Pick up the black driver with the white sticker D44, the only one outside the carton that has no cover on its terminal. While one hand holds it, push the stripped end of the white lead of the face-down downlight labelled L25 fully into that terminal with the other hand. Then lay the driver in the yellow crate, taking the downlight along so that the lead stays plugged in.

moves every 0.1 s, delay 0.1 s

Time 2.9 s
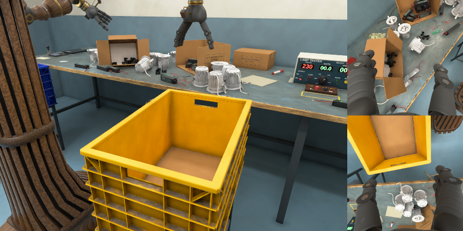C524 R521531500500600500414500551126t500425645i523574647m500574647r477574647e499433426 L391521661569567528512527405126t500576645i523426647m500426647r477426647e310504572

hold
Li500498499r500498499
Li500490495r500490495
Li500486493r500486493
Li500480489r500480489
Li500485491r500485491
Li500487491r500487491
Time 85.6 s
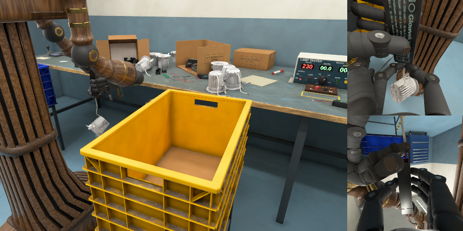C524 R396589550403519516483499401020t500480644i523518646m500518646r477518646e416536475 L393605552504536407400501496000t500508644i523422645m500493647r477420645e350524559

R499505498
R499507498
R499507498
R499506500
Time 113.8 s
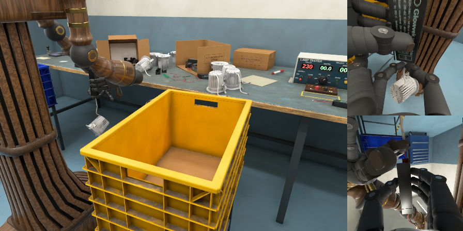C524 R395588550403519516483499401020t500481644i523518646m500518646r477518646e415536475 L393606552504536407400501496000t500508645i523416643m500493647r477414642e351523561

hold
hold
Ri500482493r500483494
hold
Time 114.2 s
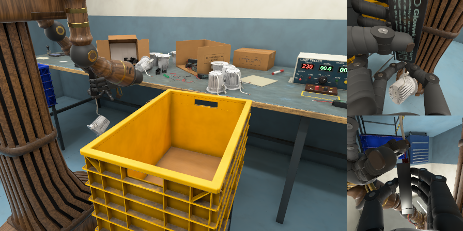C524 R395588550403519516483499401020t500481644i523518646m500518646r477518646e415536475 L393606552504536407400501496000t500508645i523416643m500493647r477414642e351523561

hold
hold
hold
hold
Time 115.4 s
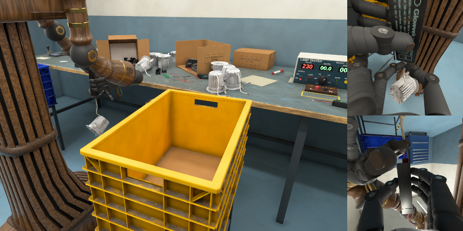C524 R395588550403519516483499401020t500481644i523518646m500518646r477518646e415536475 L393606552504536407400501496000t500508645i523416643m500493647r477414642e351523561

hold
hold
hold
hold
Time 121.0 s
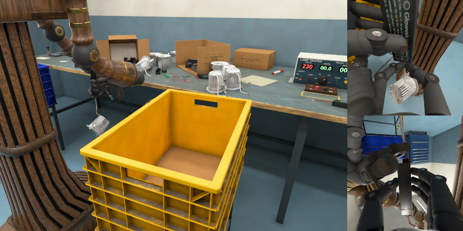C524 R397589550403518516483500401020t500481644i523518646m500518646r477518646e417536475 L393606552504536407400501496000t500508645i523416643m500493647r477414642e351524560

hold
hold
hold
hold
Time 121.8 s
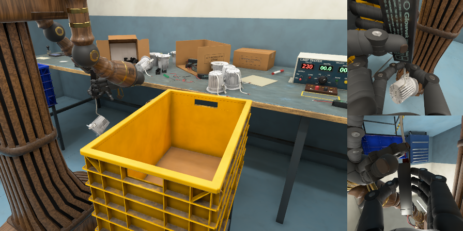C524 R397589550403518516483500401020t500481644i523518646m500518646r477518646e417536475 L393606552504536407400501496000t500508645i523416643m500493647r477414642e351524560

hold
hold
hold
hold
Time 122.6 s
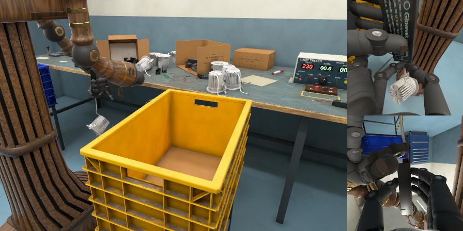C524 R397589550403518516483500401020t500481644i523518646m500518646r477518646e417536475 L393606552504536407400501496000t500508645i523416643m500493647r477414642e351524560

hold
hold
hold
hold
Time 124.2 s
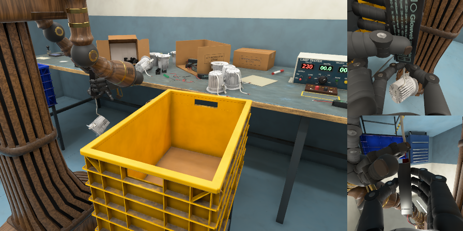C524 R395589550403519516483500401020t500481644i523518646m500518646r477518646e416536475 L393605552504536407400501496000t500508645i523416643m500493647r477414642e351524560

R501504498
R502504498
R502504498
R502504498
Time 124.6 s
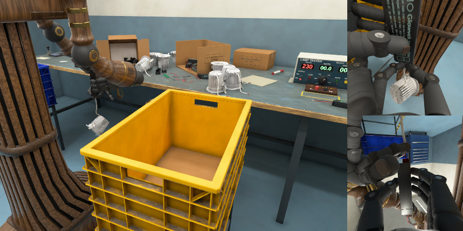C524 R396589550403518516483500401020t500481644i523518646m500518646r477518646e417536475 L393605552504536407400501496000t500508645i523416643m500493647r477414642e351524560

L500497501
R500504499
R499505499
R498505499
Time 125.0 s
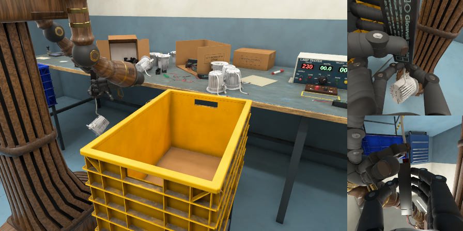C524 R396589550403518516483499401020t500481644i523518646m500518646r477518646e417536475 L393605552504536407400501496000t500508645i523416643m500493647r477414642e351524560

R497504499
R497504498
R497504498
hold
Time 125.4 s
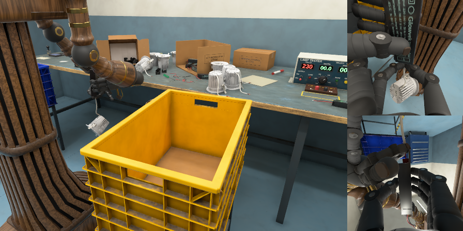C524 R396589550403518516483499401020t500481644i523518646m500518646r477518646e416536475 L393605552504536407400501496000t500508645i523416643m500493647r477414642e350524560

hold
R499504499
hold
hold
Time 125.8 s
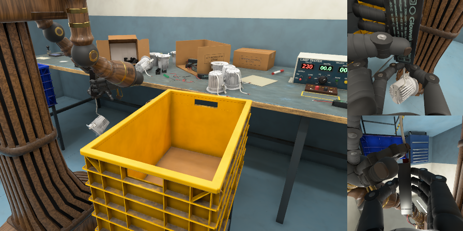C524 R395589550403519516483499401020t500481644i523518646m500518646r477518646e416536475 L393605552504536407400501496000t500508645i523416643m500493647r477414642e350524560

hold
hold
R500504499
R501504498
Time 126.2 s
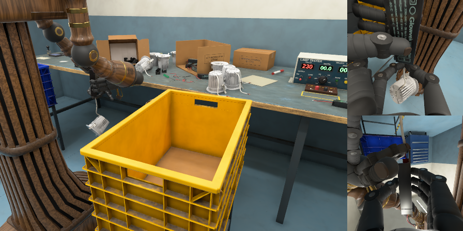C524 R396589550403519516483499401020t500481644i523518646m500518646r477518646e416536475 L393605552504536407400501496000t500508645i523416643m500493647r477414642e350524560

R502504498
R502505498
hold
R498504499
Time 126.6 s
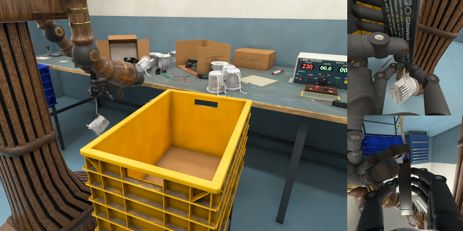C524 R396589550403518516483499401020t500481644i523518646m500518646r477518646e417536475 L393605552504536407400501496000t500508645i523416643m500493647r477414642e351524560

R497504499
R497504499
hold
R500504499
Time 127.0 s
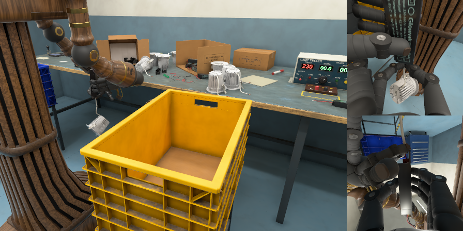C524 R396589550403518516483499401020t500481644i523518646m500518646r477518646e416536475 L393605552504536407400501496000t500508645i523416643m500493647r477414642e351524560

hold
R500504498
R500504498
hold
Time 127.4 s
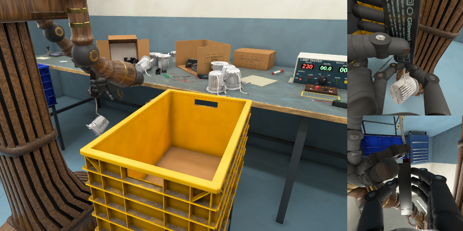C524 R396589550403518516483499401020t500481644i523518646m500518646r477518646e417536475 L393605552504536407400501496000t500508645i523416643m500493647r477414642e351524560

hold
hold
R500504499
R500503500 L500499501
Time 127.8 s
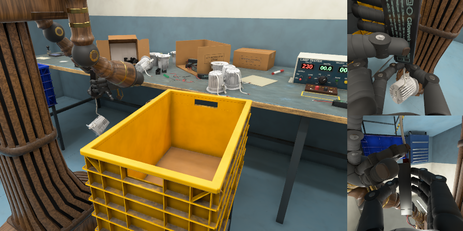C524 R396589550403518516483499401020t500481644i523518646m500518646r477518646e417536475 L393605552504536407400501496000t500508645i523416643m500493647r477414642e351524560

R499502500m500482493r500484494 L500500501
R499501501 L500501501
hold
hold
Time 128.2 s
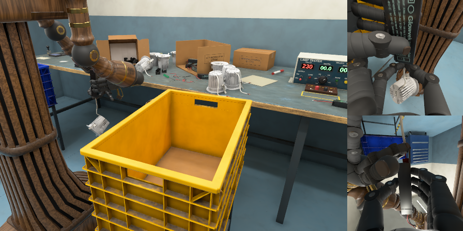C524 R396589551403519516483499401020t500481644i523518646m500518646r477518646e417536475 L393606552504535407400501496000t500508645i523416643m500493647r477414642e352523562

hold
hold
Lt500471481i500501500m500542467r500499499
Lt500481488i500495497m500530479r500495496
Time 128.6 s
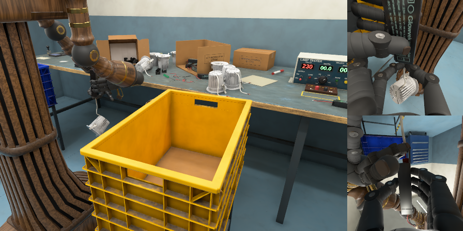C524 R396589551403519516483499401020t500481644i523518646m500518646r477518646e417536476 L393606552504536407400501496000t500508645i523417643m500493647r477414642e352522562

Lt500499497i500488493m500506495r500491494
Lt500511500i500487491m500490500r500488492
Lt500513500i500489492m500488500r500489491
Lt500513501i500490492m500487501
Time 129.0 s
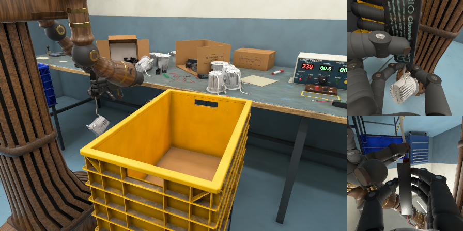C524 R396590550403519516483499401020t500481644i523519646m500518646r477518646e417536475 L393606552504536407400501496010t500514644i523405635m500487646r477403634e352522562

Lt500512501m500493501
Lt500510501m500498500r500498498
Lt500508501m500501500
Lt500505501r500497497
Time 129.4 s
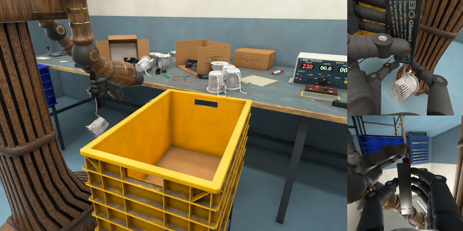C524 R396590551403519516483499401020t500481644i523518646m500518646r477518646e417536476 L393606552504535407400501496027t500525645i523398630m500480646r477405635e352523562

Lt500499501r500496496
Lt500496500r500495496
Lt500495500
Lt500496500
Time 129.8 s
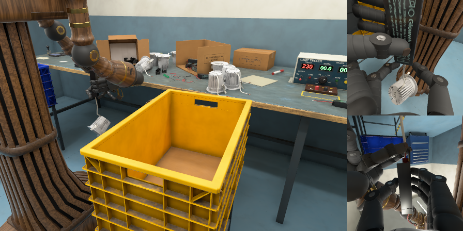C524 R396590551403519516483499401020t500481644i523518646m500518646r477518646e417536476 L393606552504535407400501496025t500524645i523398630m500481646r477403634e352523562

Lt500496500r500496496
Lr500496496
Lt500497499
Lt500497499
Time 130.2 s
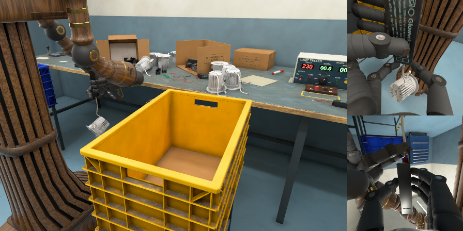C524 R396590551403519516483499401020t500481644i523518646m500518646r477518646e417536475 L393606552504536407400501496023t500522645i523398630m500481646r477401633e352523562

Lt500497499
hold
Lt500497499
hold
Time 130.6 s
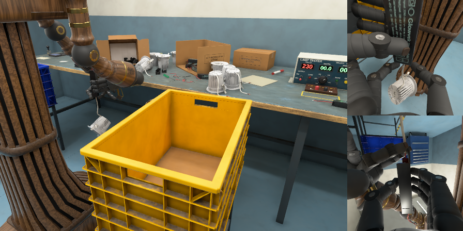C524 R396590551403519516483499401020t500481644i523518646m500518646r477518646e417536475 L393606552504536407400501496023t500521645i523398630m500481646r477401633e352523562

hold
hold
hold
hold
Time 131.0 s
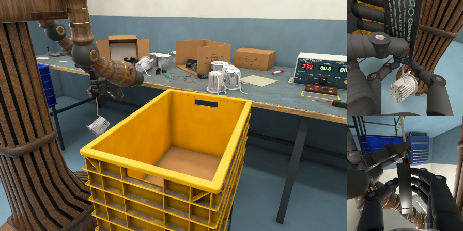C524 R396590551403519516483499401020t500481644i523518646m500518646r477518646e417536475 L393606552504536407400501496023t500521645i523398630m500481646r477401633e352523562

Lt500497499
hold
hold
hold
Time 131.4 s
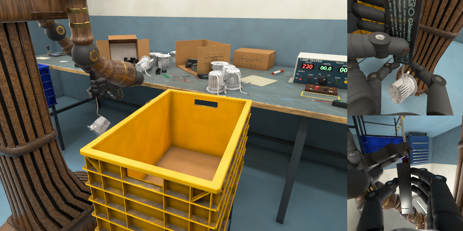C524 R396590551403519516483499401020t500481644i523518646m500518646r477518646e417536475 L393606552504536407400501496022t500521645i523398630m500481646r477401633e352523562

hold
hold
Lt500497500
L500499501
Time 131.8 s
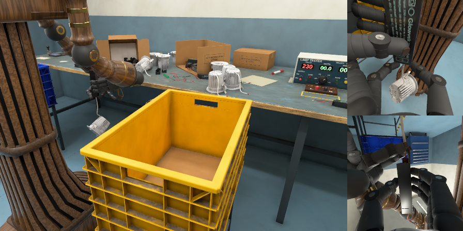C524 R396590551403519516483499401020t500481644i523518646m500518646r477518646e417536475 L393606552504536407400501496022t500521645i523398630m500481646r477401633e352523562

L500498507501500500500
L499498515503499501500t500499499m500499500
L498498524505497502500
L496499531506495501500t500504500m500497500
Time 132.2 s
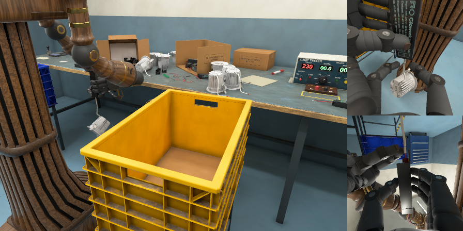C524 R396590551403519516483499401020t500481644i523518646m500518646r477518646e417536475 L393605557505538408400500494021t500519645i523398630m500481646r477401633e351522564

L491502535508490500500
L485505534509485499500t500505500m500497500
L479504524508484498500t500504500
L474500515507485498500t500504500m500497500
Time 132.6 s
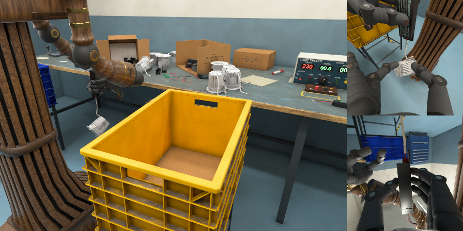C524 R396590551403519516483499401020t500481644i523518646m500518646r477518646e417536476 L387607573523550417403503475029t500524645i523398630m500477647r477401632e338528561

L467497508506487499500
L461495503506488500500t500504500m500497500
L457493493504490501500
L456492483502492502500t500503500m500497500
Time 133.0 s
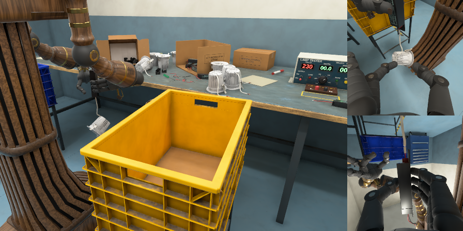C524 R396590551403519516483499401020t500481644i523518646m500518646r477518646e417536476 L371605574537558427409506458035t500527645i523398630m500474647r477401632e315534547

L461491479500494502500
L469492478499496502500t500502500
L479494482
L486495488499499501500
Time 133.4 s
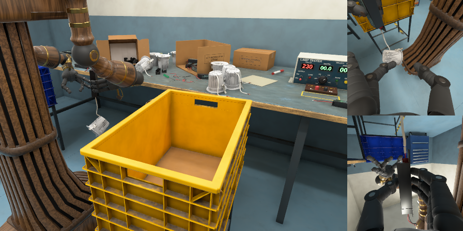C524 R396590551403519517483499401020t500481644i523518646m500518646r477518646e417536475 L358602566540559430412504453039t500529645i523398630m500472647r477401632e298534536

L493497493
L497499498
hold
hold
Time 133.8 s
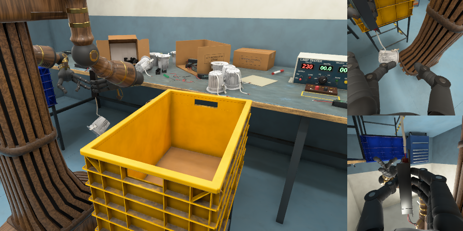C524 R396590551403519516483499401020t500481644i523518646m500518646r477518646e417536476 L355601565540559430412503452040t500530645i523398630m500472647r477401632e296533534

hold
Rr500482493
hold
hold
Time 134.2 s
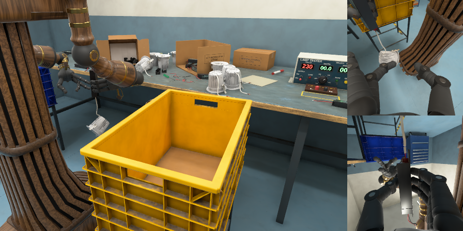C524 R396590551403519516483499401020t500481644i523518646m500518646r477518646e417536476 L355601565540559430412503452040t500530645i523398630m500472647r477401632e296533534

hold
hold
hold
hold
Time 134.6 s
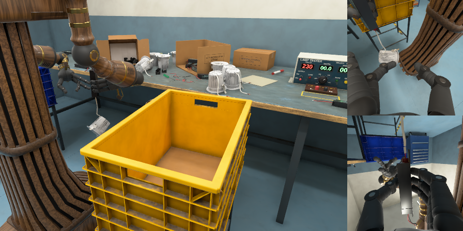C524 R396590551403519516483499401020t500481644i523518646m500518646r477518646e417536476 L355601565540559430412503452040t500530645i523398630m500472647r477401632e296533534

R504494499503502500500
R508488500506504501500
R512483500509505501500
R515478501512506500500
